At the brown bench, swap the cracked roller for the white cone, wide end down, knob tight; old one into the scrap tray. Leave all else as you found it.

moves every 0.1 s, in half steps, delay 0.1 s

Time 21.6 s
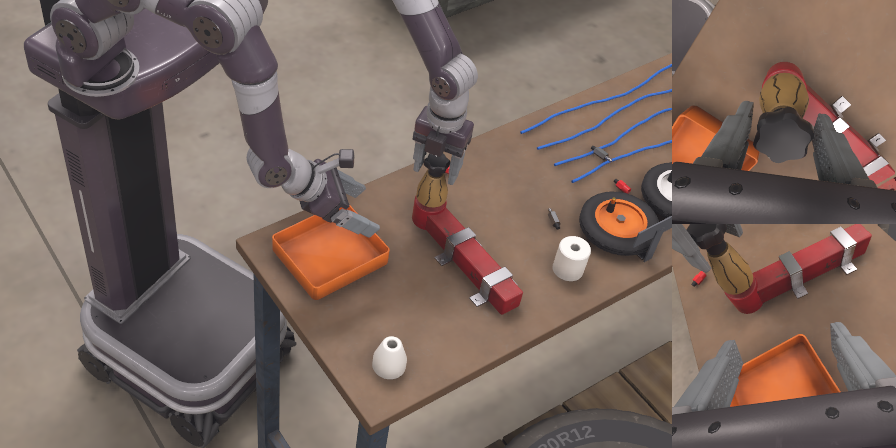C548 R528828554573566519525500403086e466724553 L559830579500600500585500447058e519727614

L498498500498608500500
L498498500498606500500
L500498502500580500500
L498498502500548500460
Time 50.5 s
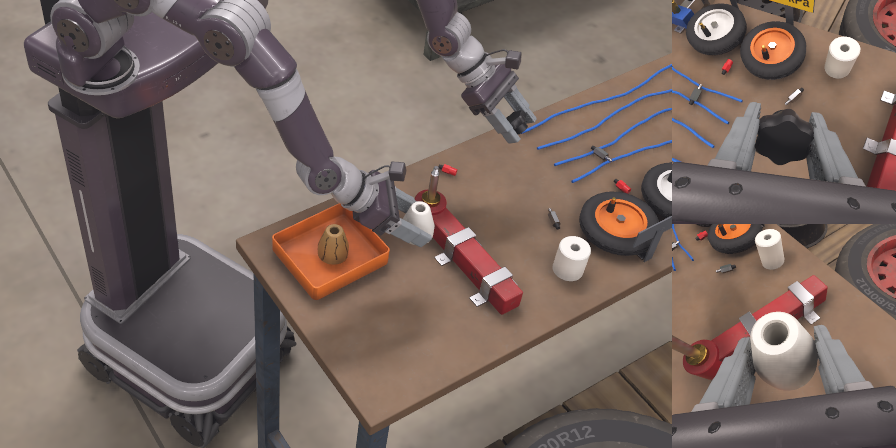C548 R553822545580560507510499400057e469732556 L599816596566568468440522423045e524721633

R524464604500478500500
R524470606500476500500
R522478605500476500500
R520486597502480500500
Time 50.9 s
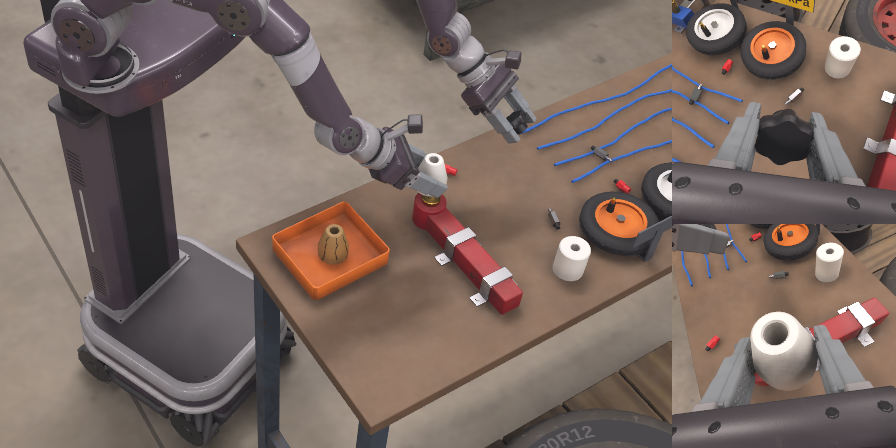C548 R559814568577560520526499404057e472725565 L599816596566568468440522423045e524721633

R516494575502484498500
R510498551500488498500
R502498526
R498498506
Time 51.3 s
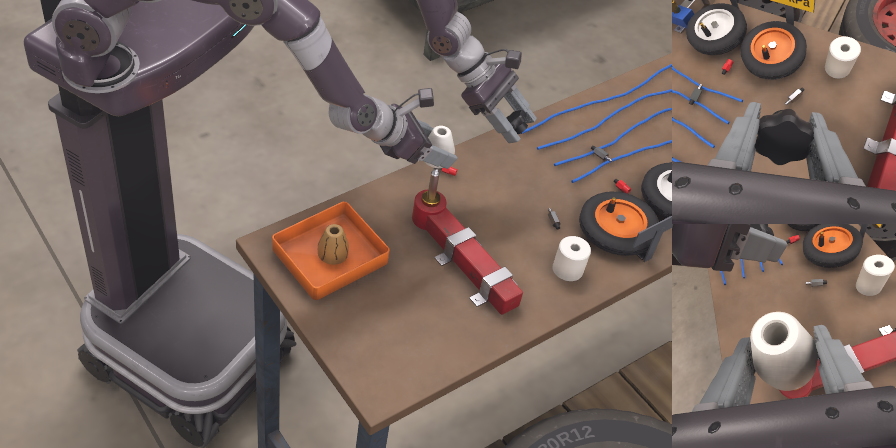C548 R562814583575560529536499407057e475726572 L599816596566568467440522423045e524721633

R496498500
hold
R496500500
R498516498
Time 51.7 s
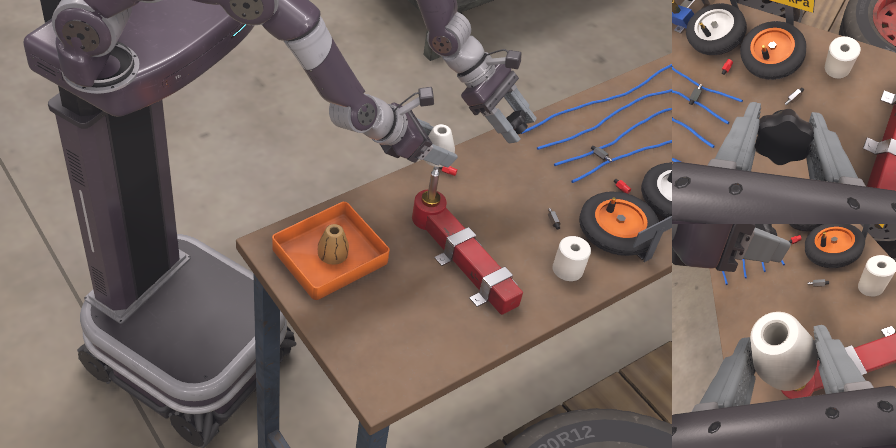C548 R562814583575560529536499407057e475726573 L599816596566568468440522423045e524721633

R500532498
R498536498
R496532498
R496532500
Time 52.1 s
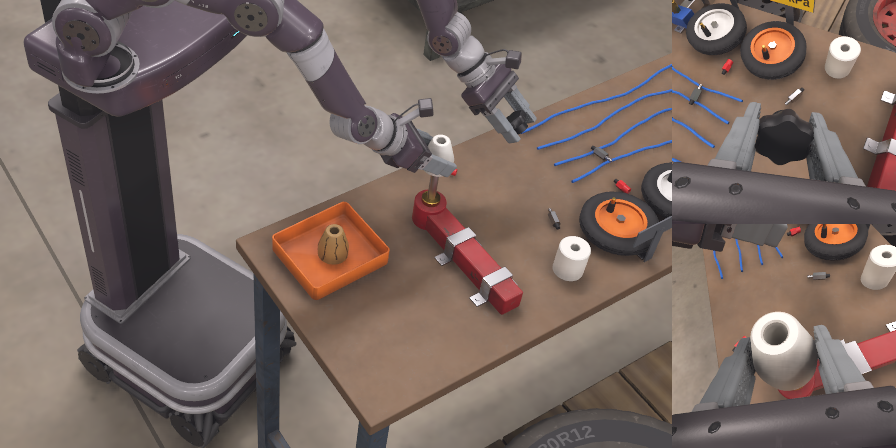C548 R563821583575560529536499407057e477731573 L599816596566568468440522423045e524721633

R496532500
R496542500
R496556498
R496556500
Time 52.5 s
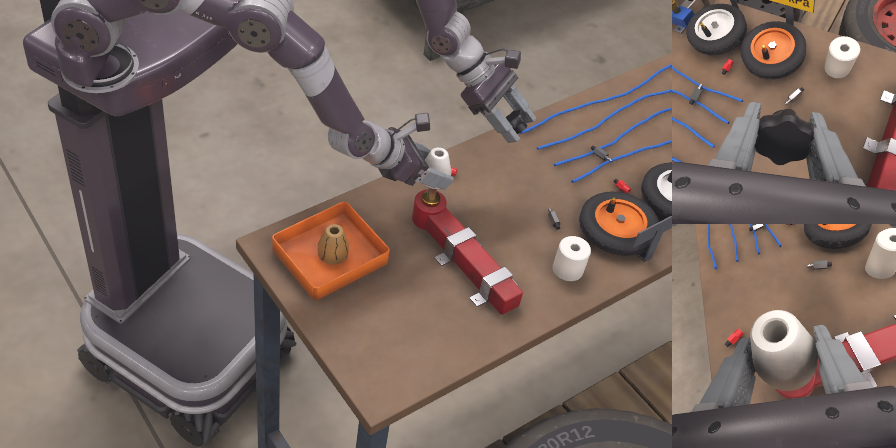C548 R563830583575560529536499407057e478739572 L599816596566568467440522423045e524721633

R496548500
R496536500500500500500
R496524500
R496512500
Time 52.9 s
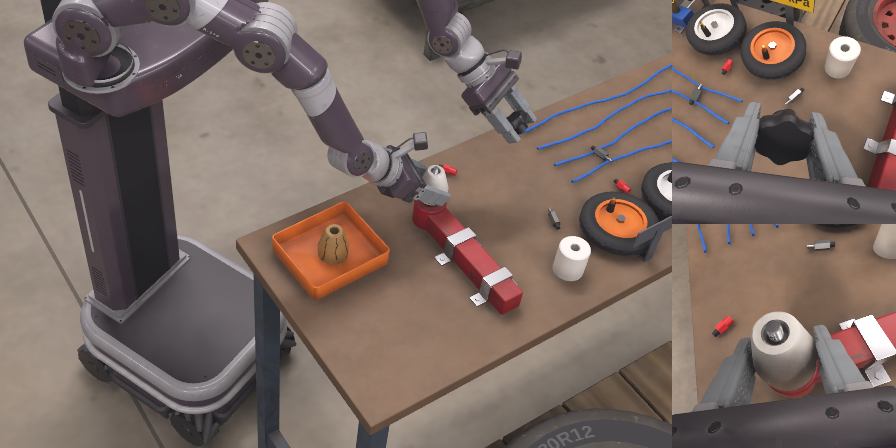C548 R563840583575560529537500407056e480748572 L599816596566568467440522423045e524721633

hold
hold
hold
R496502500500500500529 L487500493502502506500
R494500498 L473500488507504513500
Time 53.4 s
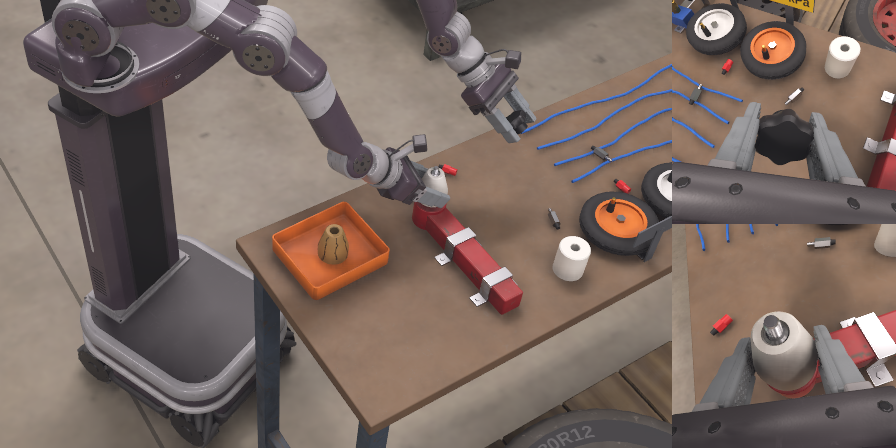C548 R563841583575560529537500407056e480750572 L599816596566568467440522423045e524721633

R484488495500500500500 L459500483510506519500
R469472488500500502500 L448502478512508525500
R450460480 L442502474516510529500
R437454469498502502500 L440502475516510529500
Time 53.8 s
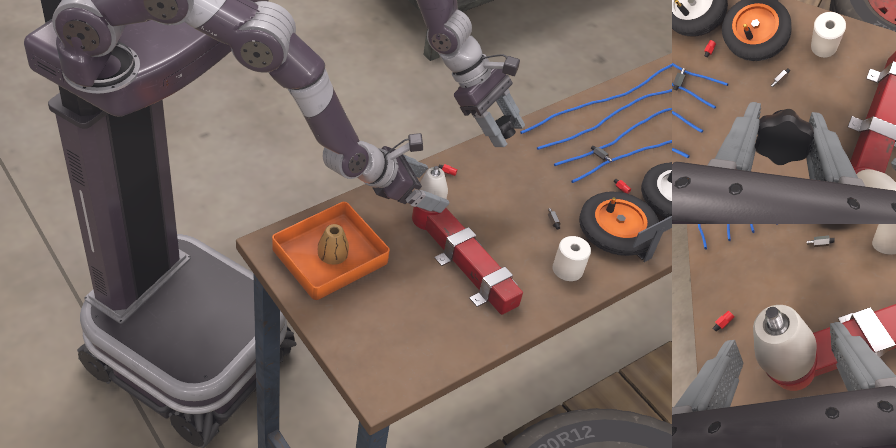C548 R560839582574560529536500407085e478746571 L592817592555578470434518427045e521718631

R432456457498504504500 L440502475516510529500
R430464447500504504500 L440502475518510529500
R431478437500506504500 L442500474518510529500
R432486431498510506500 L442502476518510529500
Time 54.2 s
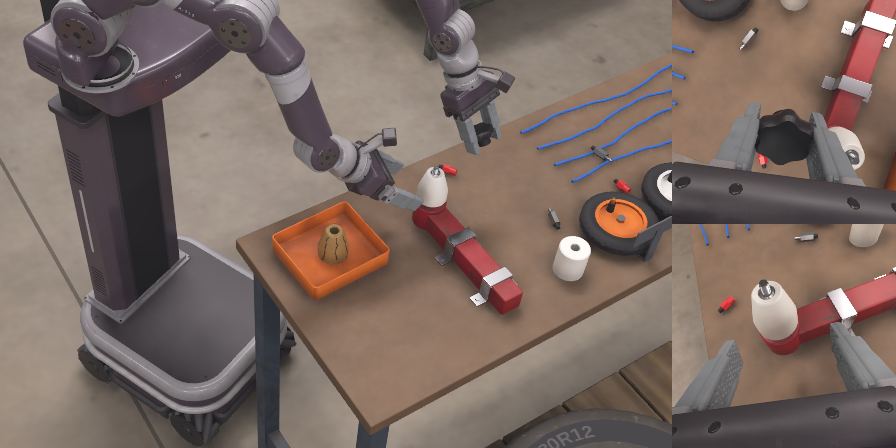C548 R545830572574562526534500406085e471733565 L579818587534591478426512434045e519715626

R435490435498510506500 L442502478518512529500
R439492441500508504500 L442502478518512527500
R452494456500508504500 L444508480520510525500
R466494471 L450516482518510523500
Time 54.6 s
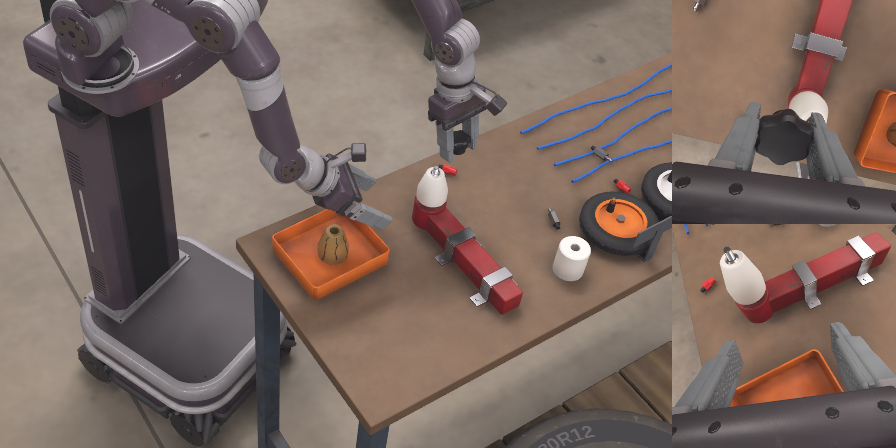C548 R532828558573565521527500404085e464727557 L567819582513599490419505442045e517717620

R481496487 L465526489511508517500
R494498496 L482530495507504510500
L494518500
R498498502500502500500
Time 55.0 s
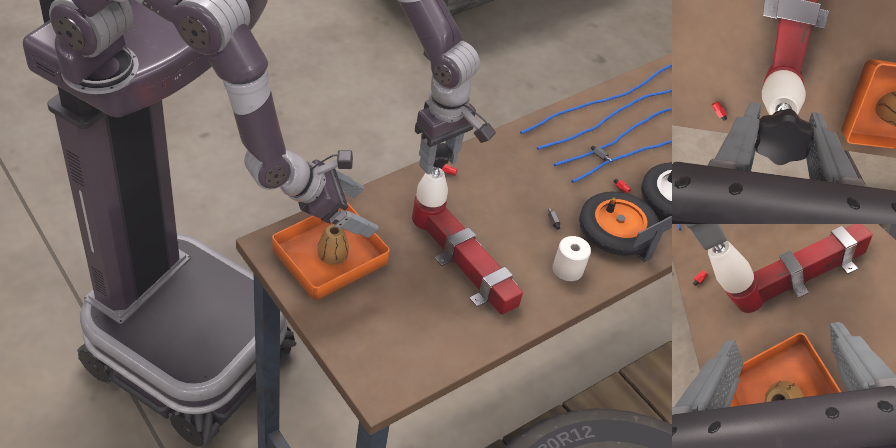C548 R527828554573565519525501403085e462726554 L559824579500600500415500447045e518724615

L496498502
R498498502
hold
hold
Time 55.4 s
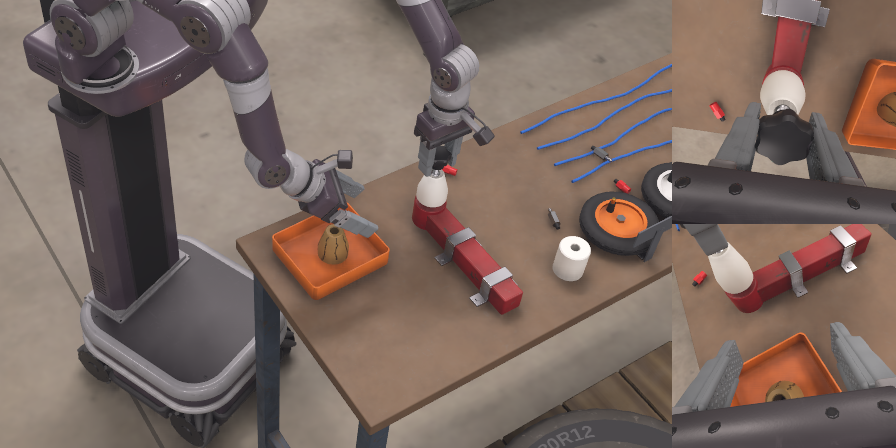C548 R527827554573565519524501403085e462726555 L559825579500600500415500447045e518724615

L500500502
hold
L500498502
hold
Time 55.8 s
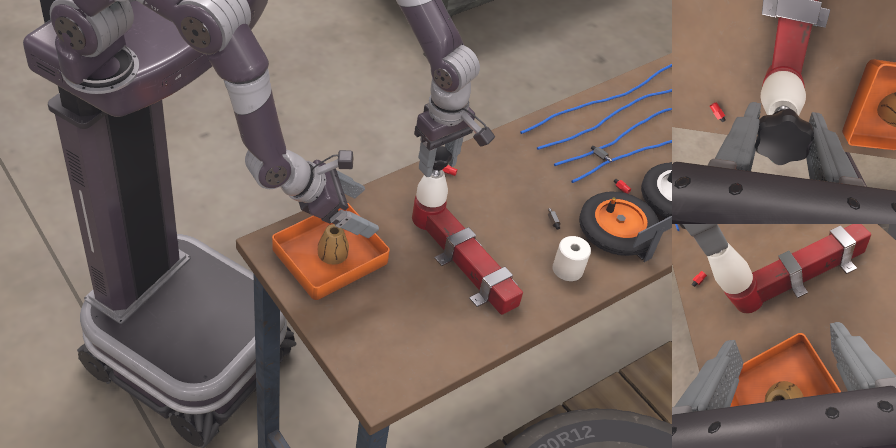C548 R527828554573566519524501403085e462726555 L559825579500600500415500447045e518724615

hold
L498498502
L496502504
L494510504
L494516504
L496518502
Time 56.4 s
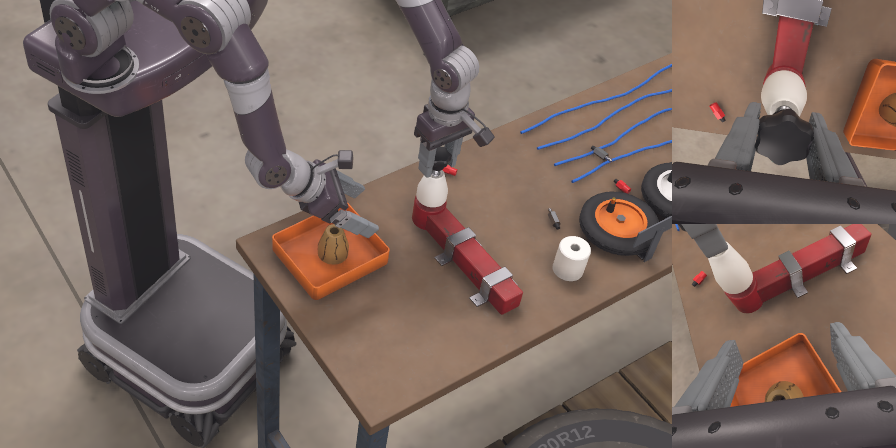C548 R527828554573566519524501403085e462726555 L559826580500600500415500447045e518725615

L498514502
hold
hold
L496502502500518500500
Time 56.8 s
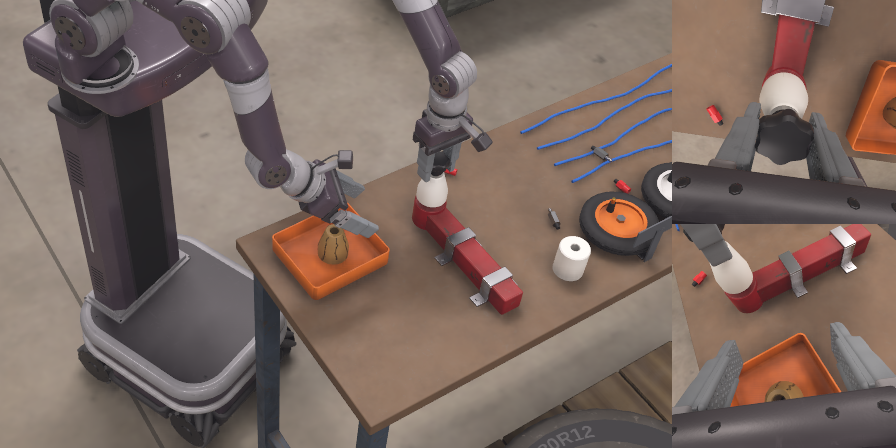C548 R527828554573565519524501403085e462726555 L559829580500600500415500447045e519727615

L496502502500540500500
L496502502500570502500
L496502502498596502500
L496502502498606502500
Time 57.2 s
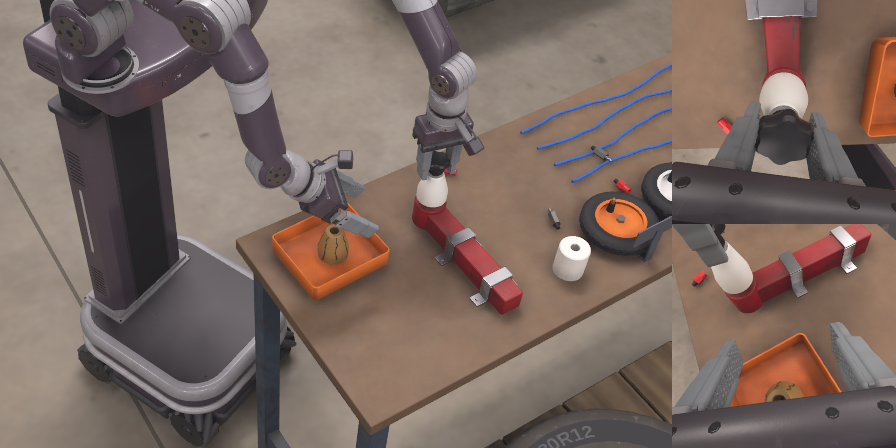C548 R527828554573566519524501403085e462726555 L559829580501600500403501475045e519727614

L496502502498608502500
L496502502498610502500
L496502502498610502500
L496502502498610502500
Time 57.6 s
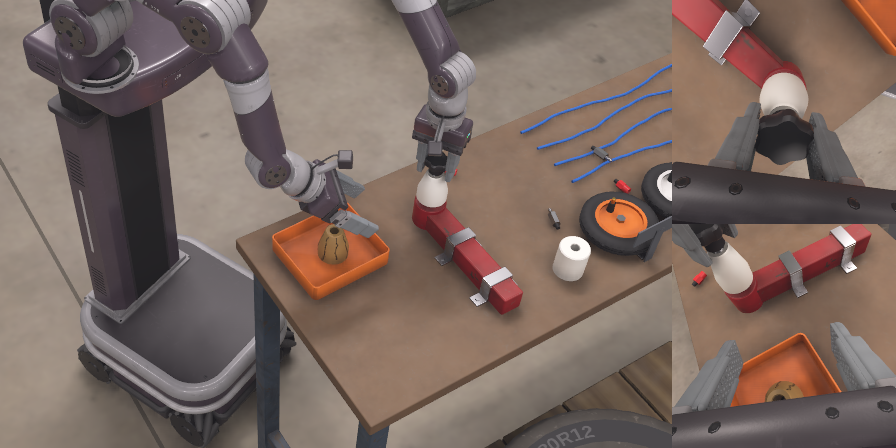C548 R527828554573566519524501403085e462726555 L559829580501600500415501553045e519726615

L496502502500610504500
L496502502500610504500
L496502502500610504500
L496502502500610504500
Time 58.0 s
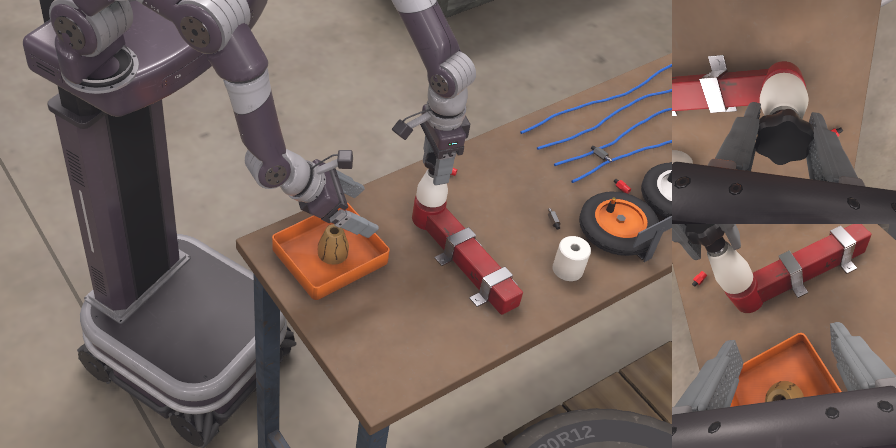C548 R527828554573565519524501403085e462726555 L559829580501600499481501598045e519727615

L496502502500610504500
L496502502500610504500
L496502502500610504500
L496502502500610502500
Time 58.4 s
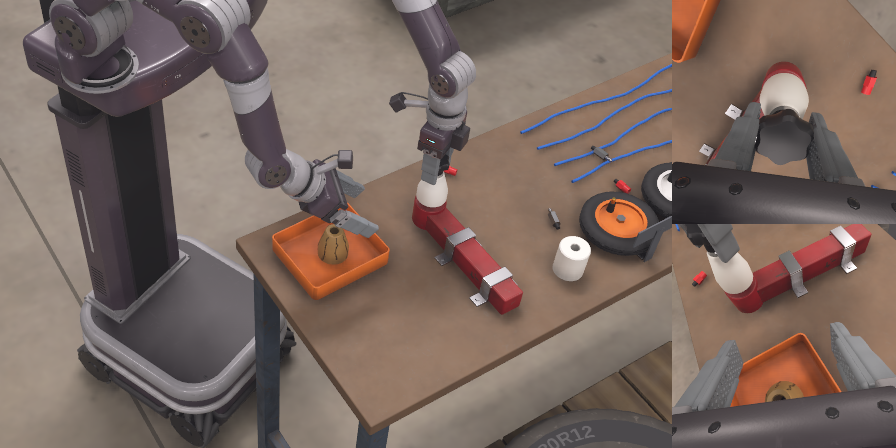C548 R527828554573566519524501403085e462726555 L559829580501600499559500580045e519727615

L496502502500610502500
L496502502502610502500
L496502502502608502500
L496502502500610502500
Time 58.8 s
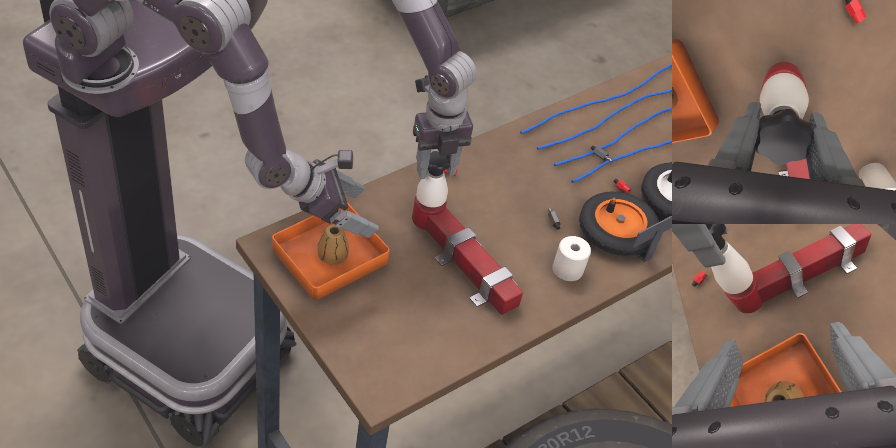C548 R527828554573566519524501403085e462726555 L559829580501600499599499510045e519727615

L496502502500610502500
L496502502500608502500
L496502502500608502500
L496502502500610502500
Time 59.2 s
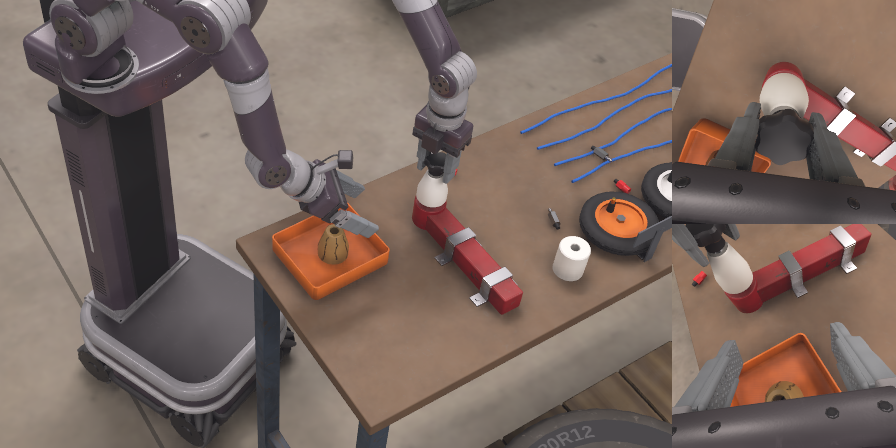C548 R527828554573566519524501403085e462726555 L559829580501600499575499434045e519727615

L496502502500612502500
L496502502500612502500
L496502502500606502500
L496502502500582502500
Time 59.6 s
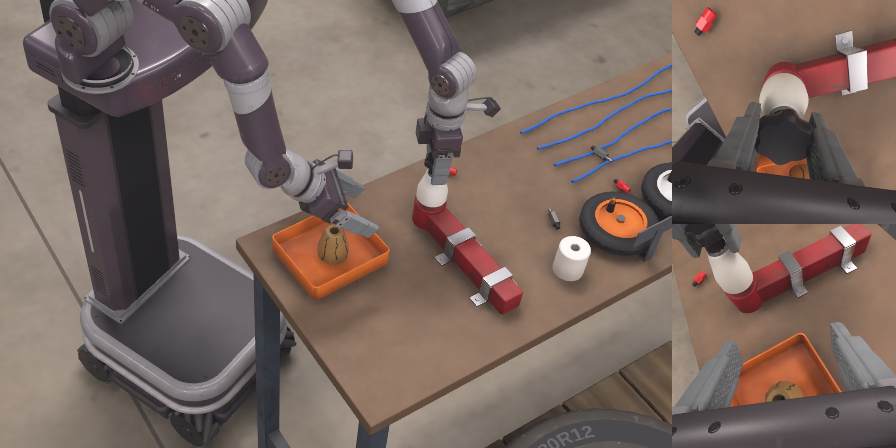C548 R527828554573566519524501403085e462726555 L559829580501600500502500400045e519727615

L496502502500554502500
L496502502500528502500
hold
hold
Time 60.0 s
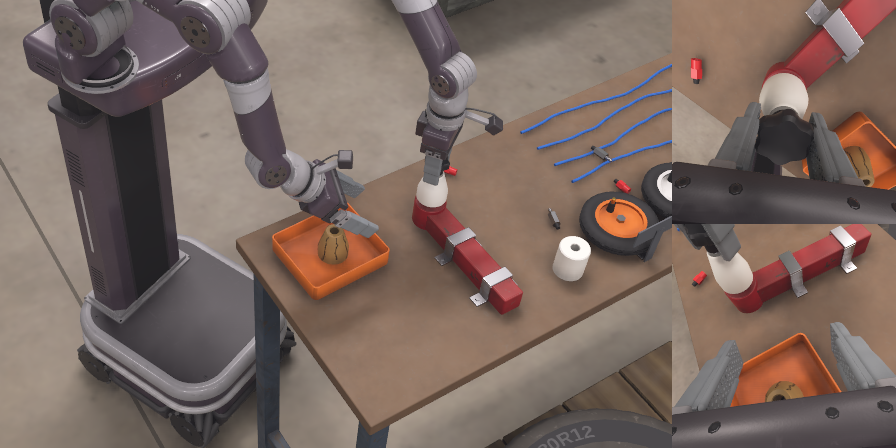C548 R527828554573566519524501403085e462726555 L559830580501600500459500409045e519727615

L496502502502482502513
L496502502502460500500
L498498502500434500500
L498496502500412500500
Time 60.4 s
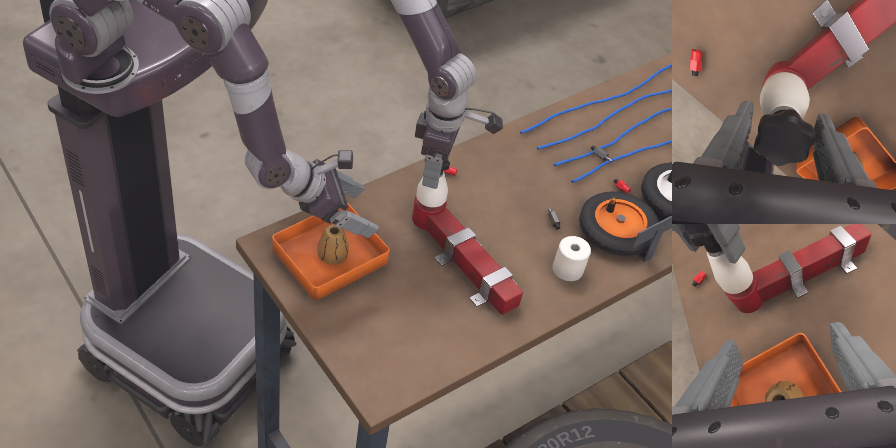C548 R527828554573566519524501403085e462726555 L558830580501600500473501404058e519727614

L498496502500400500500
L498498500500398500500
L498498500502400500500
L498498500502400500500
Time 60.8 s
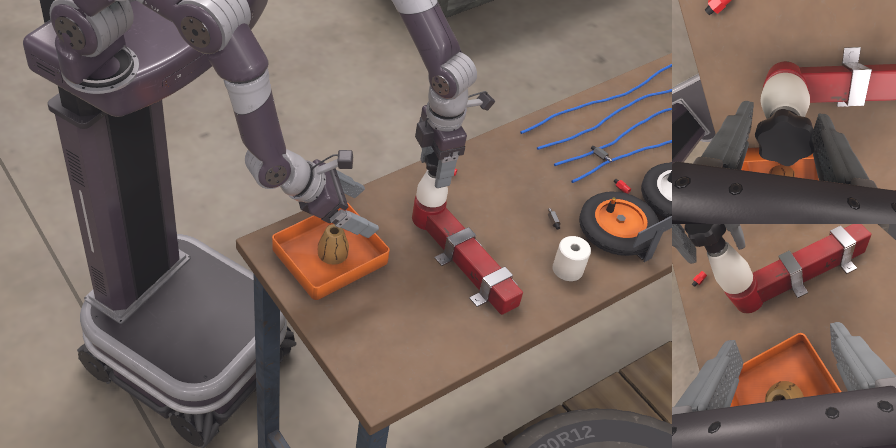C548 R527828554573566519524501403085e462726555 L558830580500600500543500410058e519727615

L498498502502400500500
L498498502500400500500
L498498502500398498500
L498498502502398498500
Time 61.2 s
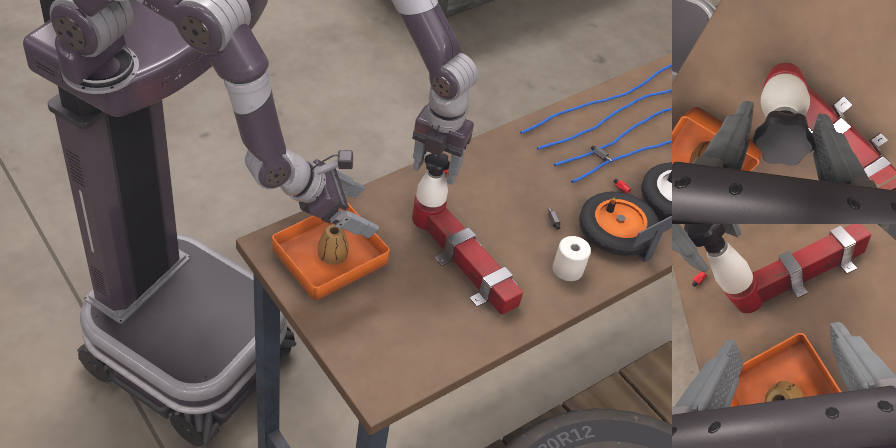C548 R527828554573566519524501403085e462726555 L559830580500600500593500465058e519727615

L498498500502398500500
L498498500500398500500
L498498502500400500500
L498498502500400500500
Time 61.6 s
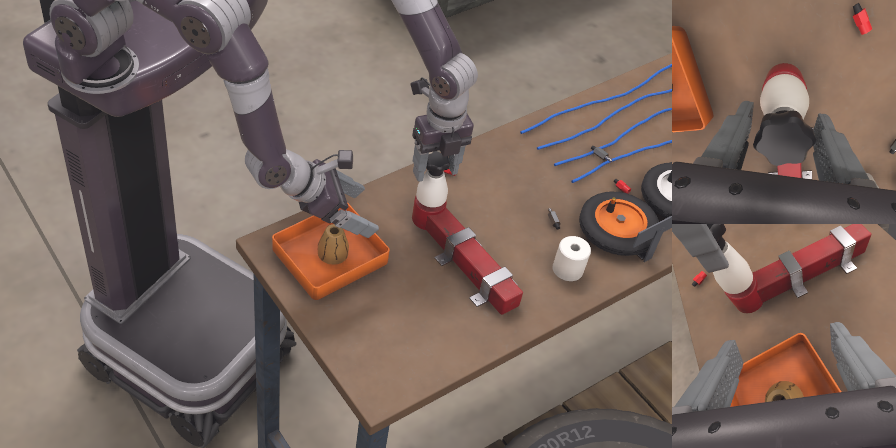C548 R527828554573566519524501403085e462726555 L559830580500600500591500540058e519727615

L498498502502398500500
L498498502502400500500
L498498500500400498500
L498498500500400498500
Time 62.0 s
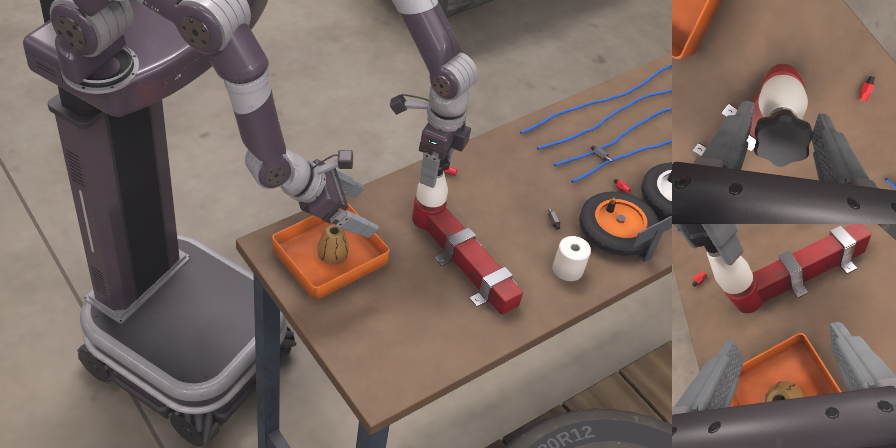C548 R527828554573566519524501403085e462726555 L559830580499600500538500593058e519728615

L498496500500398500500
L498498502500400500500
L498498502502398500500
L498498502502400500500
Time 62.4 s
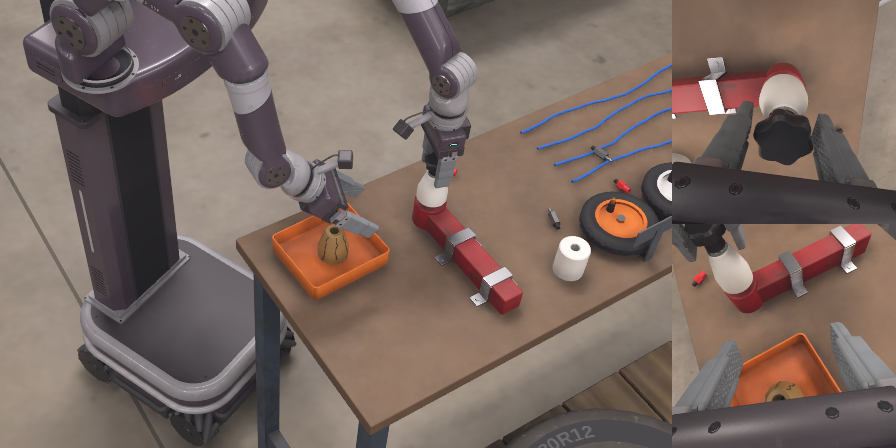C548 R527828554573566519524501403085e462726555 L559830580500600500463500593058e519727615

L498498500500400498500
L498498500500400498500
L498498502500398500500
L498498502500402500500
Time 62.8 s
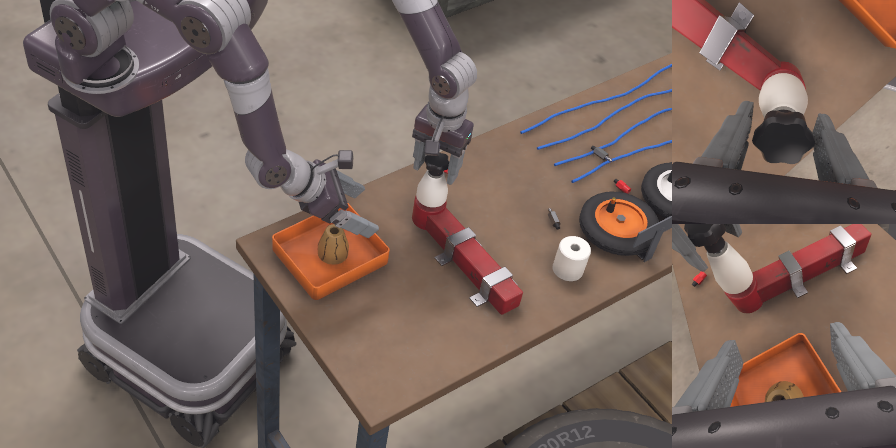C548 R527828554573566519524501403085e462726555 L559830580500600500409500541058e519727615

L498498502502426500500
L498498500502452500460
L498498500500492498460
L498498500500530498460
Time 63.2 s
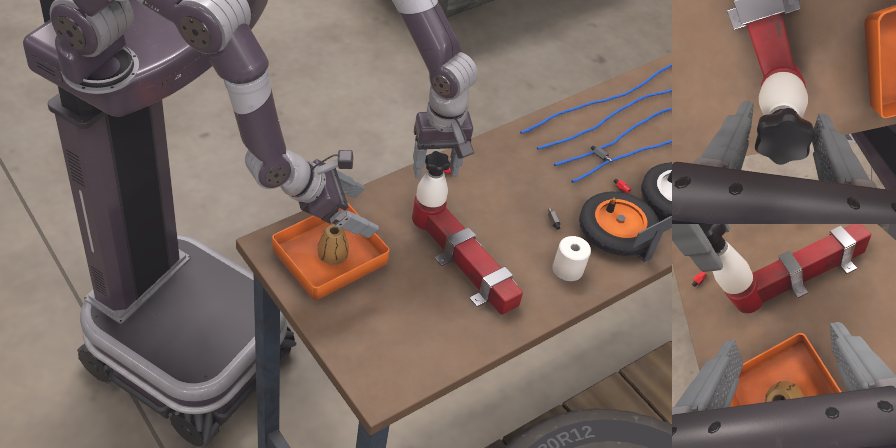C548 R527828554573566519524501403085e462726555 L559830580500600500401500485056e519727615

L498498502500564500490
L498498502498590500490
L498498502498600500490
L496498502500600500500
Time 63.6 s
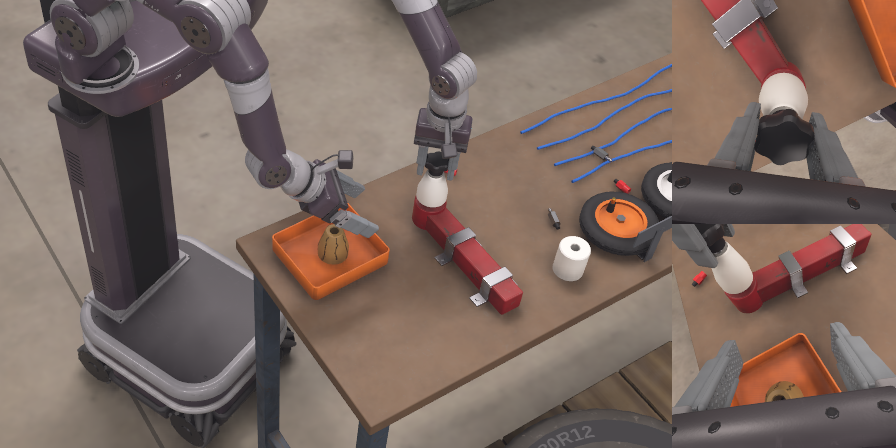C548 R527828554573566519524501403085e462726555 L559830580500600500404500528045e519727615

L496498502500600502500
L496498502498602502500
L496498502498602502500
L496498502500600502500
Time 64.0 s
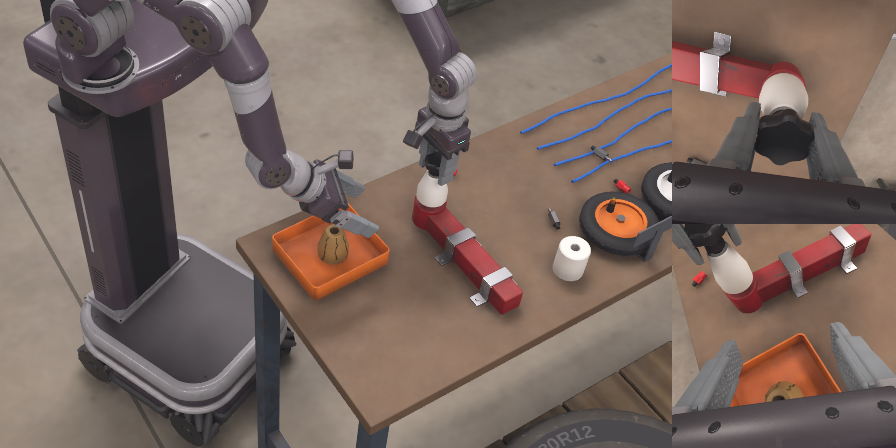C548 R528828554573566519524501403085e462726555 L559830580500600500450501587045e518727615

L496498502500600502500
L496498502500602502500
L496498502500602502500
L496498502500600502500
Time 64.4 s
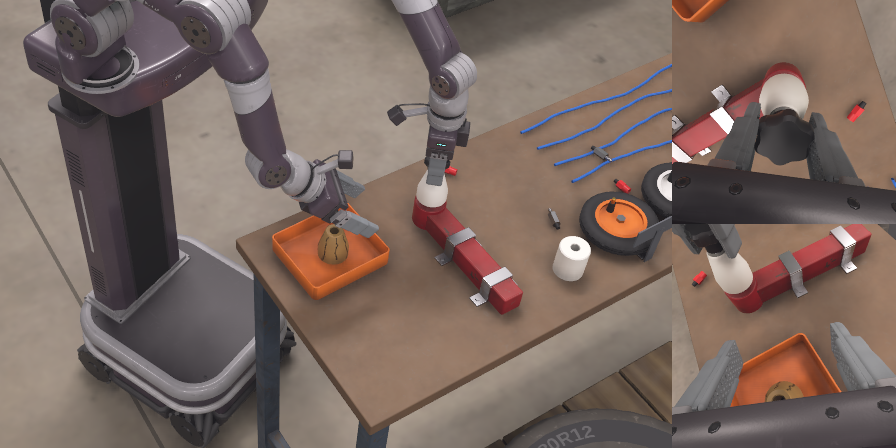C548 R528828554573566519524501403085e462726555 L559830580500600500525500597045e519727615

L496498502500602502500
L496498502500602502500
L496498502498602502500
L496498502498602502500
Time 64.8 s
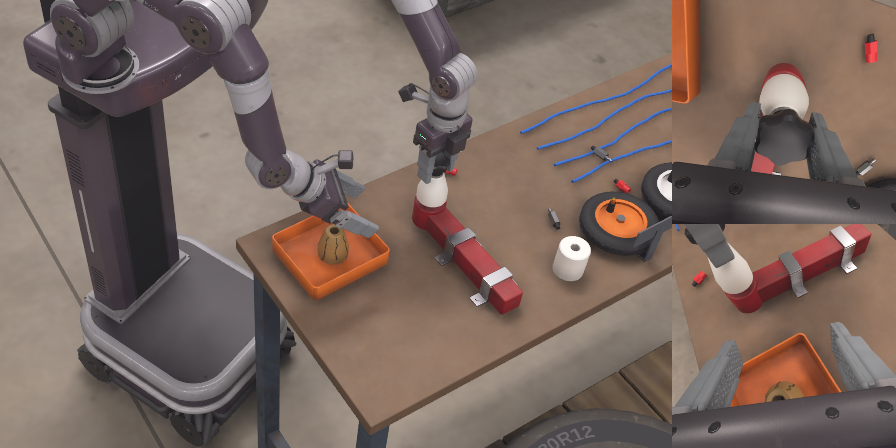C548 R528828554573566519524501403085e462726555 L559830580500600500585500552045e519727615

L496498502498602502500
L496498502498600502500
L496498502498600502500
L496498502498600502500
